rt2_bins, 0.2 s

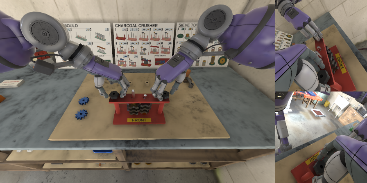R 429 -101 151, 0 0 -100, -41 91 0, 40, tips 15 19 124, 24 74 125, 7 74 125, -10 40 66. L 428 85 151, 0 0 -100, -18 98 0, 40, tips 15 -19 124, 24 -74 125, 6 -74 125, -10 -40 66. Base. Head 0 45. Camera 187 0 407, 71 0 -71, 0 -100 0

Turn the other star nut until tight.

0 128 128 128 129 128 197 148 128 128 128 128 128 128 128 128 128 128 128 128 128 129 128 127 129 196 149 128 128 128 128 128 128 128 128 128 128 128 128 128 128 128 128 128
